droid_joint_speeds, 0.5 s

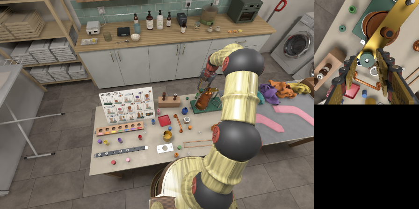R joints 16 34 27 70 0 50 -151, 690 -184 1088, -1 0 -100, -71 -71 0, 38. Torso joints 417. Base. Camera 50 187 1895, 53 -2 -85, -3 -100 0

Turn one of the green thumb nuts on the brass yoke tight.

[0.00, -0.01, 0.00, 0.01, 0.00, -0.01, -0.24, 0.71, 0.000, 0.000, 0.000, 0.000]
